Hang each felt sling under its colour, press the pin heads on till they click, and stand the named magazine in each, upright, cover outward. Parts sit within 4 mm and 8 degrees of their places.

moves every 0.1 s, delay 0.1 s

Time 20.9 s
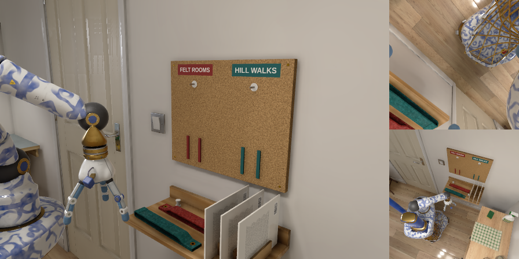C512 R441590430500600501408500539142t500418647i571541647m429541647e369494412

hold
B499498498
B498492493
B495484485
B492477478
B490471472
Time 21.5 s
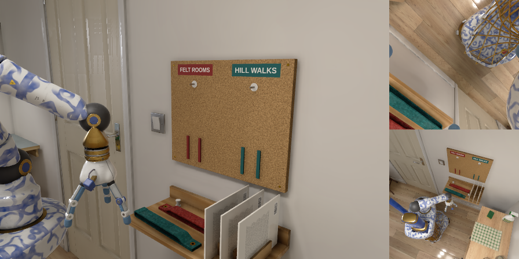C512 R445590423500600501410500543142t500418647i571541647m429541647e372494408

B488465467
B487461463
B486459460
B486458459
B486459461
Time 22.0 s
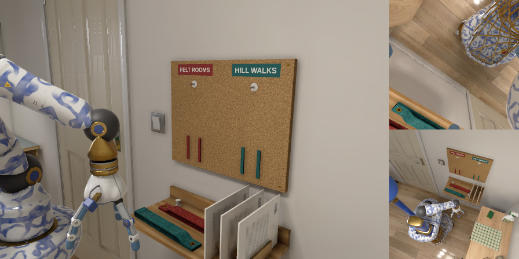C512 R456590399500600501415500553142t500418647i571541647m429541647e381494396

B486461463
B488465467
B490471472
B493478478
B495484485
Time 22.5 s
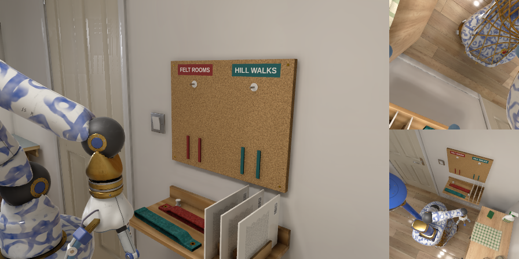C512 R465590373500600501423499564142t500418647i571541647m429541647e391494377

B498492493
hold
hold
hold
hold
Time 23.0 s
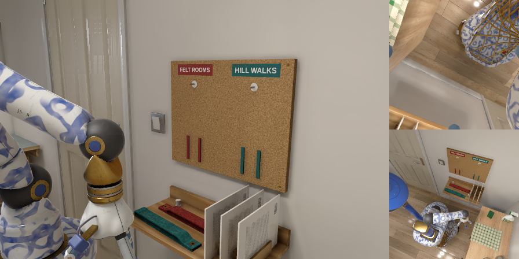C512 R466590371500600501424500565142t500418647i571541647m429541647e392494376

R506496515499499500500t500504500i497498500m503498500
R511492531499497500500t500509500i492495500m508495500
R515491545498496501500t500512500i490494500m510494500
R514491551498496501500t500510500i491495500m509495500
R512491556497496501500t500507500i491495500m509495500
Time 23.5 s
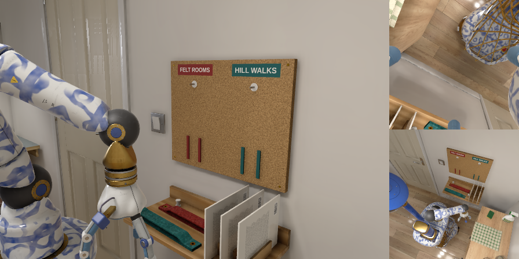C512 R471587387499600497421501561123t500431647i560534647m440534647e398490382

R510493557497496501500t500505500i491495500m509495500
R509495558497496501500t500505500i491495500m509495500
R508496558497496500500t500506500i491495500m509495500
R507498558497496499500t500507500i491495500m509495500
R507499558496496499500t500508500i497498500m503498500
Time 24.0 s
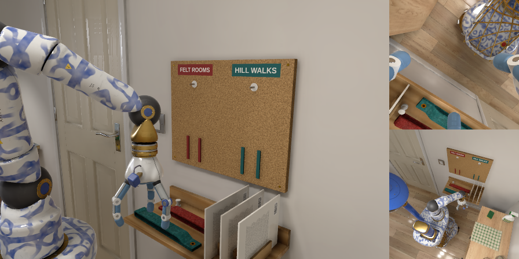C512 R475584417499599490417505555096t500440647i547527647m453527647e407485399

R507501558496496498500t500508500i496498500m504498500
R507502558497495497500t500504500i500500499m500500499
R506505558499495497500t500504499i488493498m512493498
R506509557500495498500t500498500i499499500m501499500
R507513556501494498500t500503500
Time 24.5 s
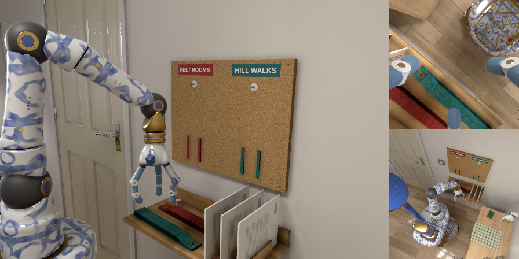C512 R478586444503599484413511548079t500448647i539523646m461523646e411484423

R509517554503494498500
R512521552504494499500
R514524550504494500500
R517525549505493501500
R518526548506493502500e520524538
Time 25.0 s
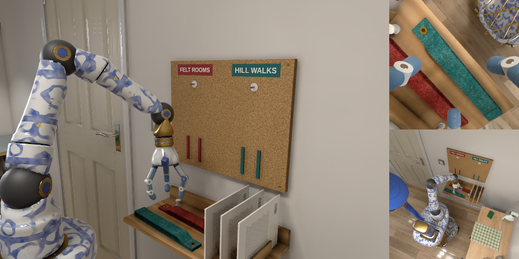C512 R483597472505599487408510539083t500450647i543524647m457524647e414491450

R519526547506493502500
R519527547506493502500
R517528544506494502500
R515530539506494502500
R510528528505496502500
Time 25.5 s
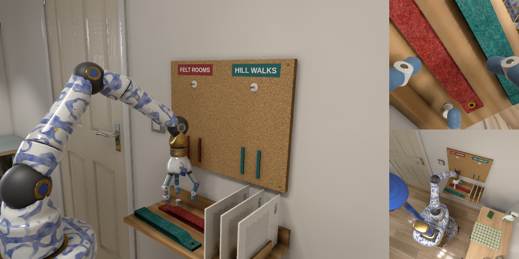C512 R492613498501600497404502527083t500450647i543524647m457524647e429508470

R506522516504498501500
R504512507
hold
hold
hold
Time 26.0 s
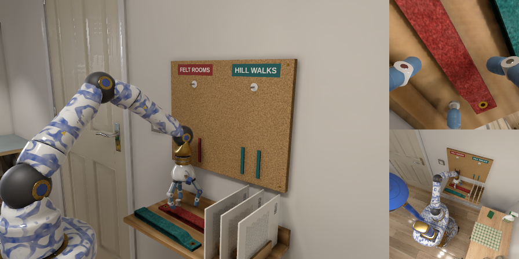C512 R493619503500600500403500526083t500450647i543524647m457524647e432512472

hold
R501509501
R503518502e504512509
R503522502499500500500
R501519501
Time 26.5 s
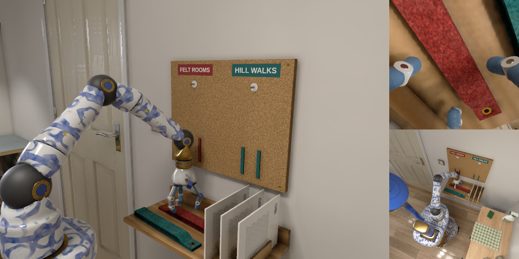C512 R494625503500600499403500526083t500450647i543524647m457524647e434516475

R500517500
R500515500
R500509500
hold
hold
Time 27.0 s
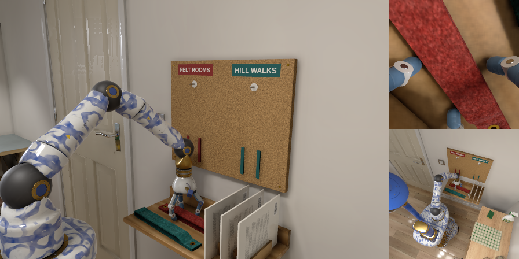C512 R494631503500600499403500526083t500450647i543524647m457524647e436519477

R500500500
Rt500503500i497499500m503499500
Rt500508500i493496500m507496500
Rt500512500i490494500m510494500
Rt500512500i490494500m510494500
Rt500502499i497499499m503499499
Rt500506498i492496498m508496498
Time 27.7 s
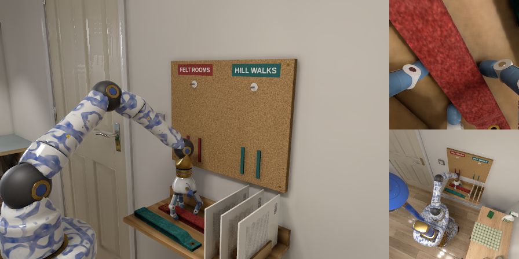C512 R494632503500600499403500526061t500462647i534519647m466519647e436519477

Rt500504500i496498500m504498500
Rt500504500i496498500m504498500
Rt500506499i492495498m507496498
Rt500509497i487492496m512493496
hold
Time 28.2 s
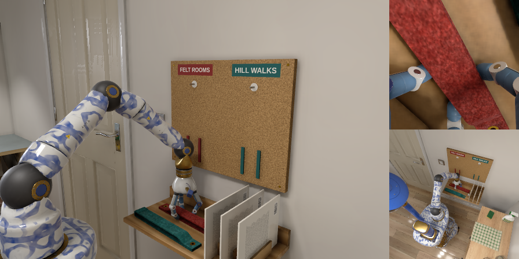C512 R494632503500600499403500526049t500468646i529517646m472515646e436519477

Rt500510498i486491496m511495497
Rt500507499i488492496m508499498
Rt500504500i492494498m504501500
Rt500501500i495495499m501503501
R500497500t500499500i497496499m498504501
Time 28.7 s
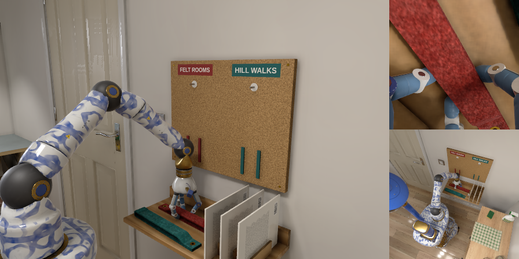C512 R494632503500600499403500526041t500472646i527518646m477510645e436519477

R499486500501501499500t500498500i498497499m497505501
R498472500502502499500i499498500m497504501
R494459502505505499500t500499500i500498500m498503501
R490453503509508498500i500499500m498502500e478467478
R486455503511511497500i500499500
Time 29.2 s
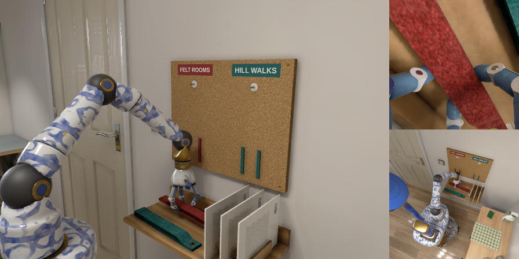C512 R493618504502600505405500531046t500468646i527517646m474514646e430508470

R483461503513513497500
R483466503514513497500
R482469502514513496500
R482470502513513496500i499499500m501500501
R483471503513512497500t500501500m501500500
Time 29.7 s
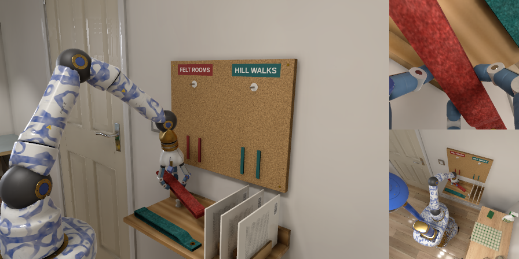C512 R484599506513595528415496552048t500468646i528517646m473515646e417492452

R485473504514512496500
R485474504514512495500
R487475505514512495500
R490477505514511495500
R492479505514511495500m500501500
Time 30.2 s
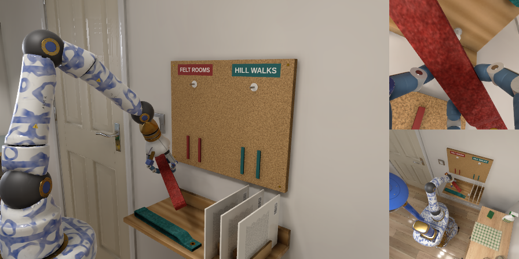C512 R477585509528584546427487568047t500468646i528517647m473515646e409485433

R494481505515512495500
R497483505515511494500
R500486504514511494500i499499500
R502486503515511495500
R503486504516509496500
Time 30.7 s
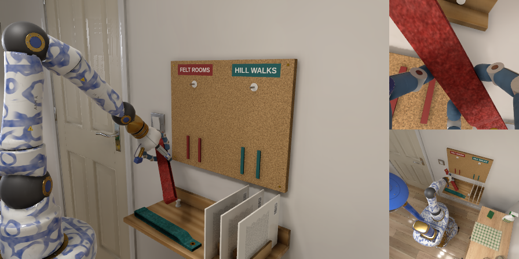C512 R476576511545568557439476576048t500468646i528517647m473516646e408484424

R503484505518508496500
R504483505518507497500
R505481503518506498500
R507480502518506499500
R508477501519505500500
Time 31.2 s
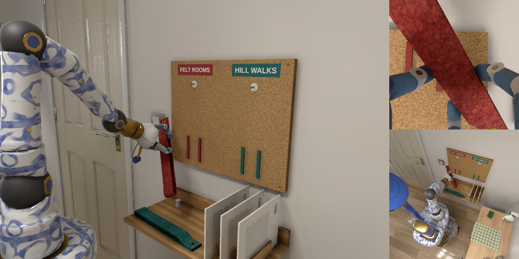C512 R478565513558543569449453573048t500468646i528517647m473516646e408483421

R510476499519505501500
R512475496519504501500
R514474495519504502500
R515472493519503502500
R516472492519503502500
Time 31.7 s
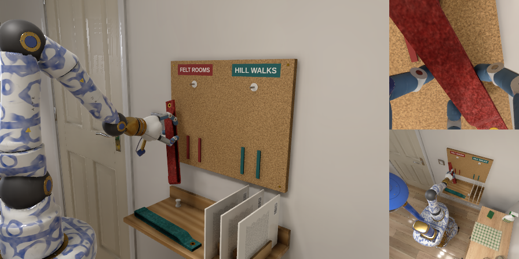C512 R485552512563520575457429556048t500468646i528517647m473516646e409483418

R518472491518503503500
R520474493517503503500
R518480497513502502500
R515488502508501501500
R509494502
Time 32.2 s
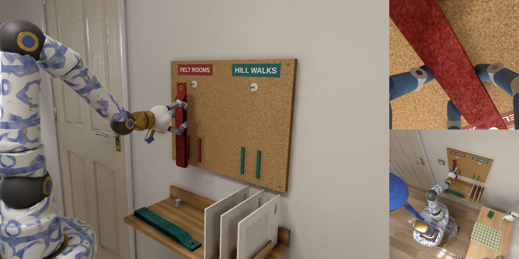C512 R494538510566502575463414535048t500468646i528517647m473516646e409483420

R503498501501500500500
hold
hold
R503500502500499500500
R507500504499498501500
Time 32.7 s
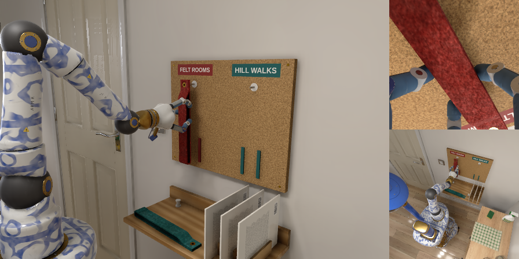C512 R495537510566501575463414534048t500468646i528517647m473516646e409483421

R508500505498497501500
R506500504
R504499504
R504500505
R504500505
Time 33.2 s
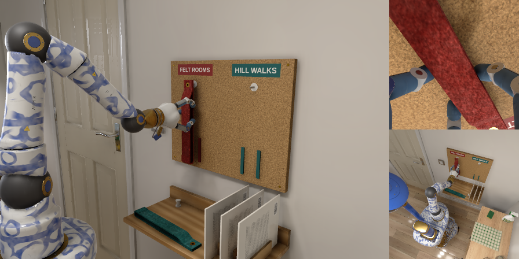C512 R499537513564503577462414534048t500468646i528517647m473516646e409484426

R505500505
R505499506
R506500507
R507500507
R506500506
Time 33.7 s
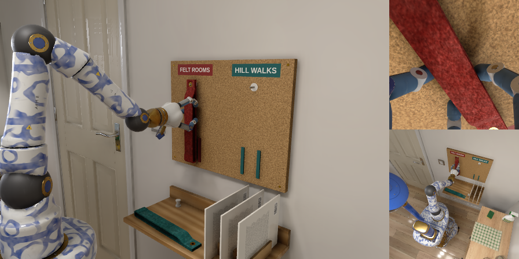C512 R502538516564503577462414534048t500468646i528517647m473516646e410485432

R504500504
hold
Ri499499500
hold
Rt500499501m500501501
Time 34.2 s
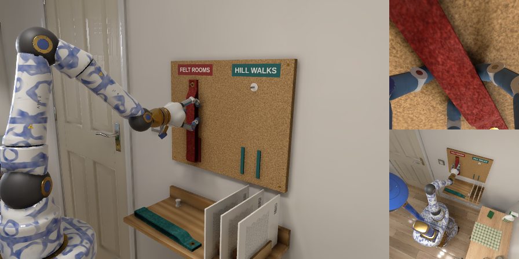C512 R503538517564502577462414534048t500469646i528517647m473516646e410485434

Rt500495501i503502500m496503501
R501500500t500486501i511506500m488507501
Rt500481500i516509500m483510501
R501499499t500485499m484510500
Rm486508499
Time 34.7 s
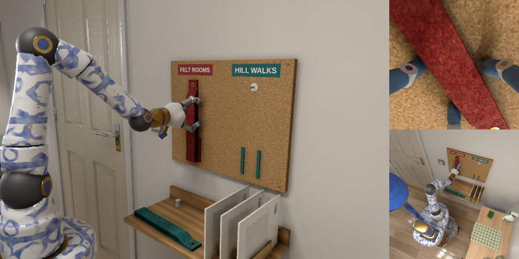C512 R503538517564502577462414534075t500453647i540523647m463521647e410485434

R502500500t500497500m489506499
Rm492504499
R500500499m495503500
R498500496
R495500492m502499501
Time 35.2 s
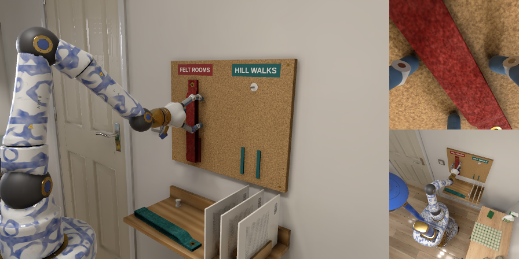C512 R503538516564503577462414534093t500447647i545526647m449529646e410485433

R490499487m505497501
R487499484
R491500489m504498500
Rm502499500
hold
